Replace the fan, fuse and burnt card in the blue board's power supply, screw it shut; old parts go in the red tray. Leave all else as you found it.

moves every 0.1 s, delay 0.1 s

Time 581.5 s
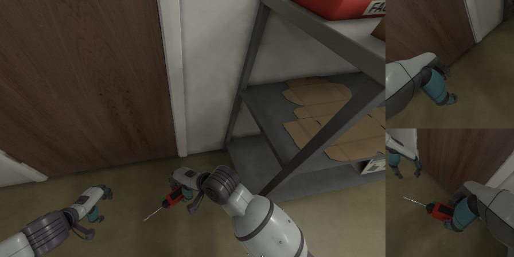C552 R486676304480597485440500580036t522528653i530584654m506585655e595648215 L409689293500600500498500400058t521481653i530403655m505403655e340586187 E494552

R500472501e499477501 L500473501e503481493
R500474501e500476500 L500474500e504482494
R500474501e500475500 L500475500e504482494
R500475500e500475499 L500476500e504483494
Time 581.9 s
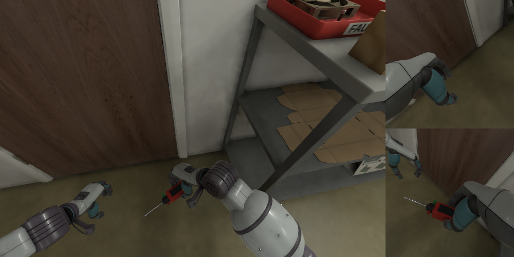C552 R486675308480597485440500580036t522528653i530584654m506585655e594647220 L408688297500600500498500400058t521481653i530403655m505403655e341588187 E494552

R500476500e500475499 L500477501e504483494
R500476500e501475499 L500477501e504483494
R500477500e501475499 L500477501e504483495
R500476500e501475499 L500477500e504482495
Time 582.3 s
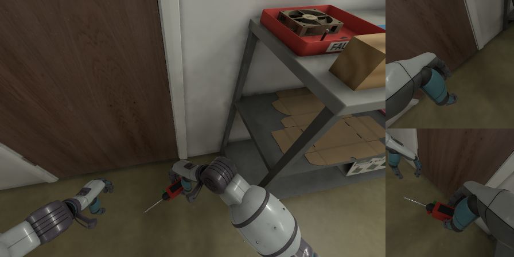C552 R486676311480597485440500580036t522528653i530584654m506585655e594649223 L408689300500600500498500400058t521481653i530403655m505403655e342592188 E494552

R501478500e500475498 L500478500e504482495
R500475501e500474499 L500477500e504482495
R500477500e500474499 L500478500e504482495
R500475500e501474499 L500476500e504481495
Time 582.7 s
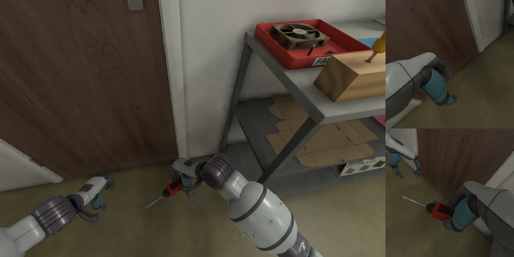C552 R485678316480597485440500580036t522528653i530584654m506585655e593649226 L408691304500600500498500400058t521481653i530403655m505403655e344595190 E494552

R500477500e501475498 L500478500e504482495
R500477501e500475499 L500479500e504482496
R500478500e500475499 L500478500e504482496
R500477500t504530492e501475499 L500477500e504481496
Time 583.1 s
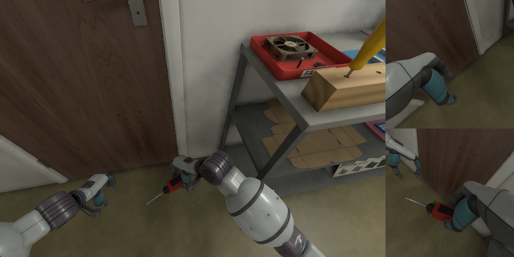C552 R485680319480597485440500580036t522528653i530584654m506585655e593649230 L407693308500600500498500400058t521481653i530403655m505403655e345599192 E494552

R500476500e501475499 L500476500e503481496
R500477500e501476499 L500478500e503481496
R500476500e501476499 L500477500e503481497
R500476500e501476500 L500477500e503481497
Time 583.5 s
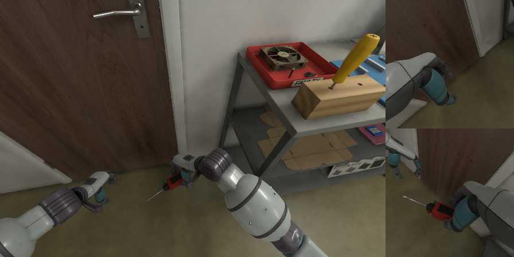C552 R485681322480597485440500580036t523528653i530585654m506585655e593650232 L407694311500600500498500400058t521481653i530403655m505403655e346601193 E494552

R500475501e501477500 L500476500e502481497
R500477500e501478500 L500479499e502482497
R500479500e501479499 L500481499e503483497
R500479500e501478499 L500480500e503483497
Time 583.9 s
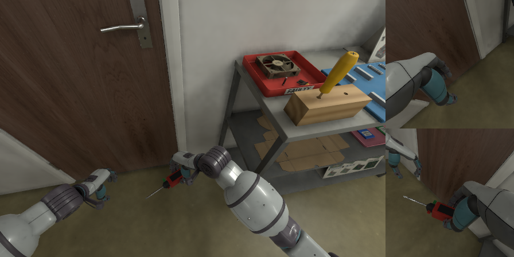C552 R484681325480597485440500580036t523528653i530585654m506585655e593651235 L407694314500600500498500400058t521481653i530403655m505403655e347604195 E494552

R500476500e501478500 L500476500e502482497
R500477500e501478500 L500478500e502482498
R500477500e501478500 L500478500e502482498
R500477500e501478500 L500478500e502482498
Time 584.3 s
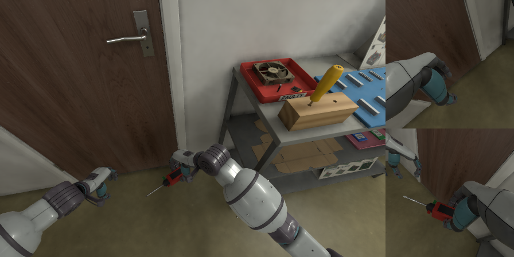C552 R484682327480597485440500580036t523528653i530585654m506585655e592650238 L406695316500600500498500400058t521481653i530403655m505403655e348605196 E494552

R500476500e501478501 L500477500e502482498
R500477500e501478501 L500477500e502482498
R500477500e501478501 L500477500e502482498
R500477500e501478500 L500478500e502482497
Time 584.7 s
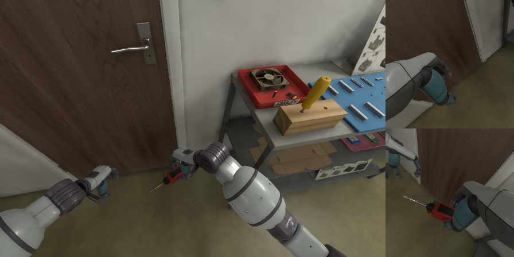C552 R484682330480597485440500580036t523528653i530585654m506585655e593651240 L406695318500600501498501400058t521481653i530403655m505403655e348607197 E494552

R500477500e501478500 L500479499e503483497
R500478500e501478500 L500480499e504484497
R500481499e501478499 L500482499e505485497
R500485499e501479498 L500486499e506487497
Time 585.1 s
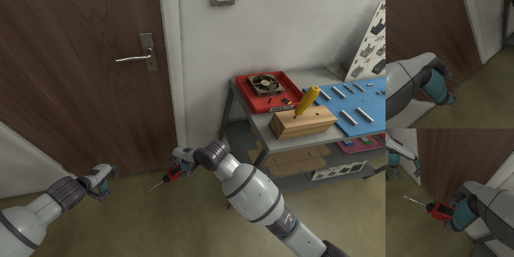C552 R484683332480597485440500580036t523528653i530585654m506585655e593651242 L406695320500600500498500400058t521481653i530403655m505403655e350610198 E494552

R500489499e501485499 L500490499e505492497
R500493499e501491499 L500494499e504497497
R500497499e500497499 L500497499499500500500e503501498
R500497500 L500498500
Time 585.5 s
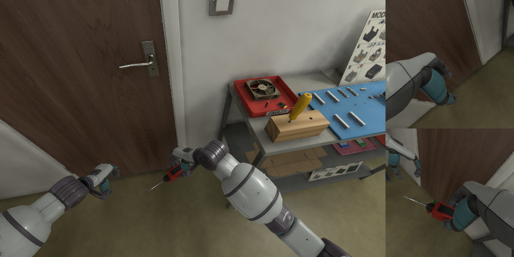C552 R484685333480597484440500580036t523528653i530585654m506585655e593652243 L406698321500600500498500400058t521481653i530403655m505403655e351613198 E494552

hold
hold
hold
hold
R500495501 L500496501e502500498
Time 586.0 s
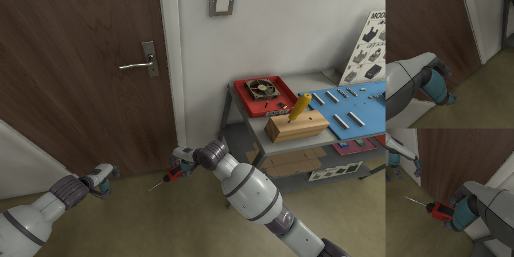C552 R484685333480597485440500580036t523528653i530585654m506585655e593652243 L406698321500600500498499400058t521481653i530403655m505403655e351614198 E494552

R500488502e501490502 L500489502501500500500e506498495
R500479503e501482503 L500480502e508493493
R500472502e501476503 L500473503e508488494
R500467502501500500500t502530491m500489496e501474503 L500468502e507485495
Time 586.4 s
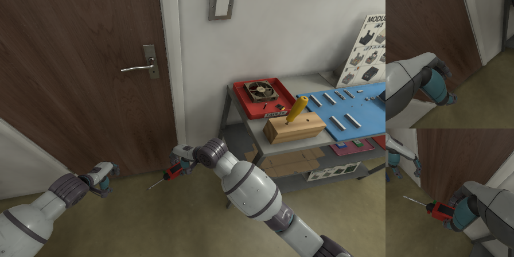C552 R484684335480597485440500580036t523528653i530585654m506585655e593654245 L406697324500600501498501400058t521481653i530403655m505403655e353617198 E494552

R500470502e501474502 L499471502501500500500e506483496
R500475501e501474501 L500475501e506483496
R500476500e501473501 L500477501e507483497
R500475501e501472501 L500475502e507482498
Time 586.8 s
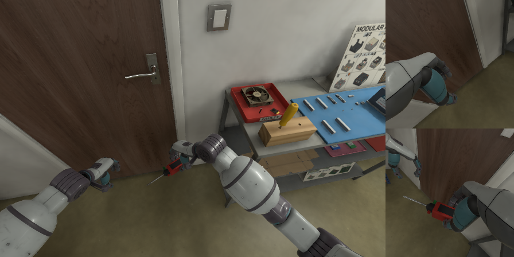C552 R483684341480597486440499580036t523529653i530585654m506585655e592653251 L405696330500600502498502400058t521481653i530403655m505403655e356621200 E494552

R500475501e501472500 L500476501e507482497
R500477500e501472499 L500478500e507483496
R500477500e501472499 L500478499e507483496
R500481498e501472497 L500481497e508484495
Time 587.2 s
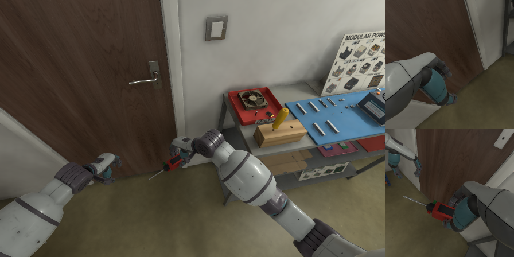C552 R483685347480597486440499580036t523529653i530585654m506585655e592654257 L405698335500600502498502400058t521481653i530403655m505403655e358626205 E494552

R500487496e501473495 L501488496499500500500e510486495
R500496495499500500500e501480494 L501498494498500500500e511492495
R501503495498500500500e500491495 L501503495e508499496
L500504496
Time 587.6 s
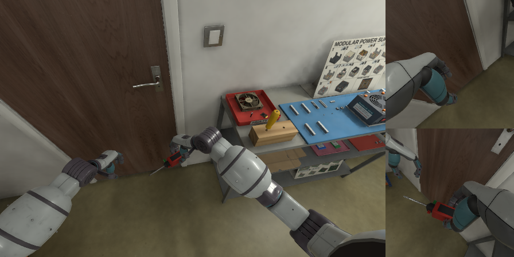C551 R482692353480597484440500580036t523529653i530585654m506585655e591653263 L404705341500600500498500400058t521481653i530403655m505403655e361630210 E494552

hold
hold
hold
R501490498504497501500 L500490502500501500500
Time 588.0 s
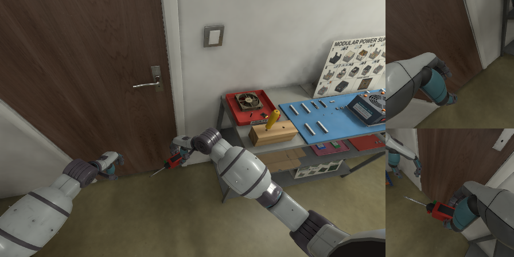C552 R482692352480597484440501580036t523529653i530585654m506585655e591653262 L404705341500600500498500400058t521481653i530403655m505403655e362630209 E494552

R503482496508493501500 L500481503500502500500
R505475493512490501500 L499472505500503500500
R507472492513489501500 L499470504500503500500
R507470491514488502500 L499466506500504500500
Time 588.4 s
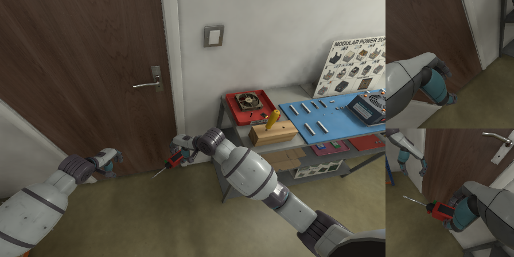C552 R484684350480598496430489571036t523529653i530585654m506585655e599650261 L404695342500600500494500400058t521481653i530403655m505403655e357626211 E494552

R508469491515487502500 L500464505500504500500
R508470490515487501500 L499462506500504500500
R508470491515488501500 L499462506500504500500
R507470491514488502500 L499462505500504500500
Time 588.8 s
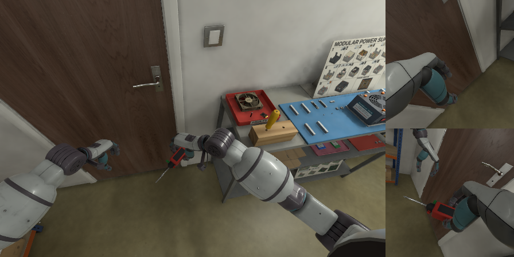C552 R486673347479597511421476556036t523528653i530585654m506585655e607646260 L404682344499600500489500401058t521481653i530403655m505403655e353621214 E494552

R508471491514487502500 L500462505500504499500
R508470491514487502500 L499462506500504499500
R508471491515487501500 L499462506500504500500
R508471491515487501500t501529492i499481495 L499462506500504500500
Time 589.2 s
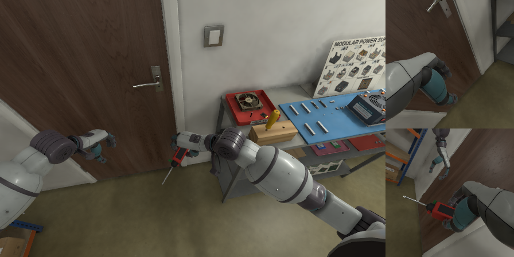C552 R489660344473592529412464532036t523528653i530585654m506585655e622636261 L403665347500600500483500401058t521481653i530403655m505403655e346612219 E494552

R508471491514487502500 L499462505499504500500
R508471492514488502500 L499462505499504500500
R508471492514488502500 L499462506500504500500
R508471491514487501500 L500462505500505499500
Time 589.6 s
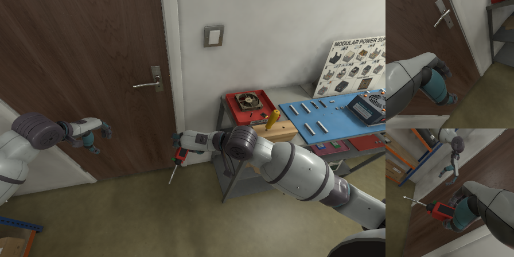C552 R492648341465584542409459508036t522528653i530585655m506585655e633625264 L403650349499600500477500403058t521481653i530403655m505403655e342605223 E494552

R508471492515487501500 L499462505500504499500
R508471492515487502500 L499462506500504500500
R508473492514487502500 L499463506500504500500
R509472493514487501500 L499462505500504500500
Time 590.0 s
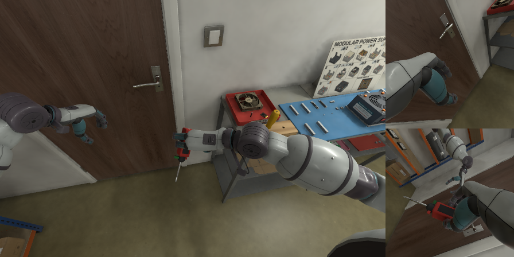C552 R495636338456573552411458482036t522528653i530584655m506585655e644610268 L403634351499600500471500404058t521481653i530403655m505403655e340599228 E494552

R508472493515487501500e520460510 L499462505500504499500
R508471493515487502500e517464507 L499462505500504499500
R508472492514487502500e514472502 L499463505500504500500
R509472493514487501500 L499463505499504500500
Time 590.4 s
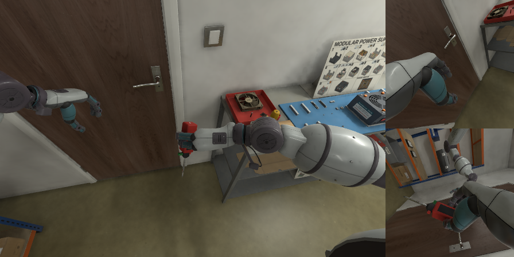C552 R498624335445561557417464458036t522528653i530584655m506585655e652595270 L403619353500600501466500406058t521481653i530403655m505403655e338594233 E494552

R508472493515487501500 L499462505499504500500
R508472494515487501500 L500465505500504500500
R508473493515487502500 L500470504500504500500
R508472494515487502500 L500474504500503500500
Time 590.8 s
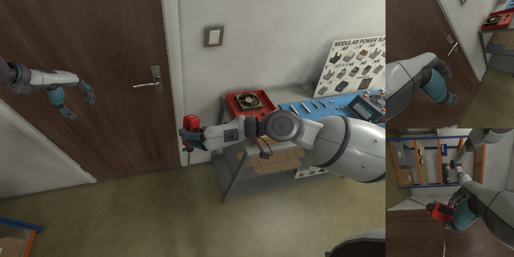C552 R501612332434548558426474437036t522528653i530585655m506585655e654593267 L402605355500600500461500408058t521481653i530403655m505403655e338591240 E494552

R508472494515487501500 L499477503500502500500
R508472494515487501500e502498498 L500481503500502500500
R508473494515488501500e502497498 L499485502
R508475495514488501500e501498500 L500492501
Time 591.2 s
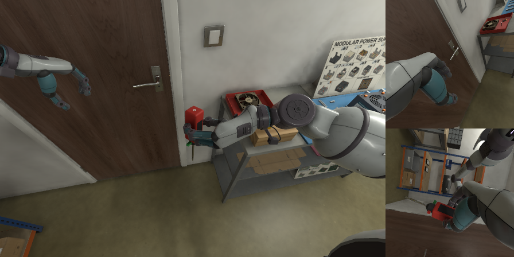C552 R504600329423535554440488421036t522528653i530585655m506585655e655592264 L402597356500600500458500409058t521481653i530403655m505403655e338589244 E494552

R507477496512489501500e500499501 L500496500
R505482497509492501500
R503487498507495501500
R502493499504497501500
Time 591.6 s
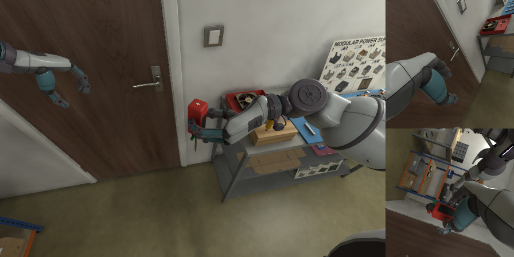C552 R506593327417527548450499414036t522528653i530585655m506585655e655592265 L402596356500600500458500409058t521481653i530403655m505403655e338589244 E494552

hold
hold
hold
hold
B500498500
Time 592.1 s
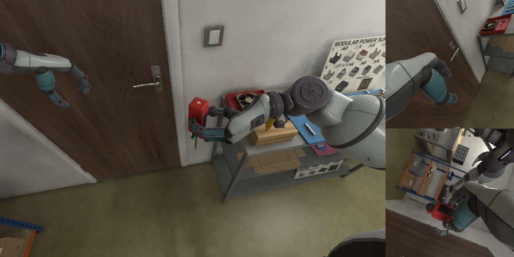C552 R506592327416526548450500413036t522528653i530585655m506585655e655592265 L402596356500600500458500409058t521481653i530403655m505403655e338589244 E494552

B500497500
B500495501
Rt500529491i500481494 L501499500500501500500 B500494501
B500492501
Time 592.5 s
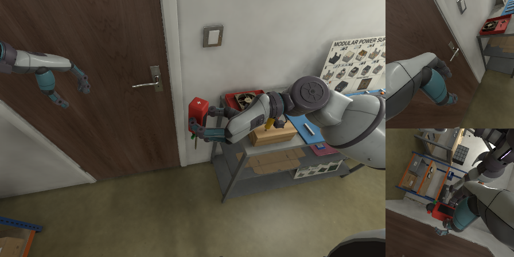C552 R506592327416526548450500413036t522528653i530585655m506585655e655592265 L402596356500600500458500409058t521481653i530403655m505403655e338589244 E494552

L500500500 B500491501
B500489501
B500487501
B500486501
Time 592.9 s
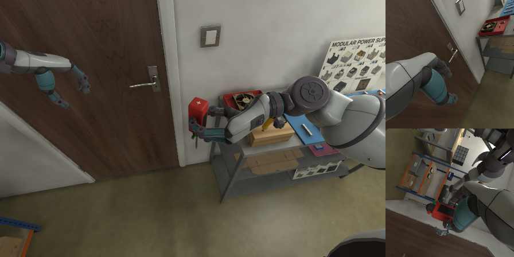C552 R506592327416526548450500413036t522528653i530584654m506585655e656592265 L402596356500600500457500410058t521481653i530403655m505403655e338589244 E494552

B500484502
B500483502
B500481502
B499480502
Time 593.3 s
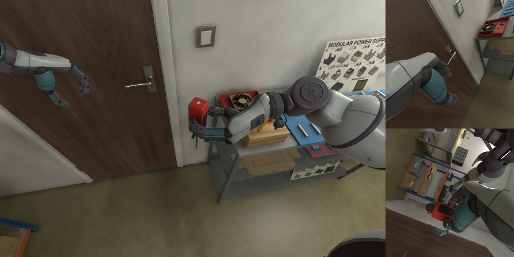C552 R506592327416526548450500413036t522528653i530584654m506585655e655592265 L402596356500600500457500410058t521481653i530403655m505403655e338589244 E494552

B499479502
B500477502
B500476502
B500474503
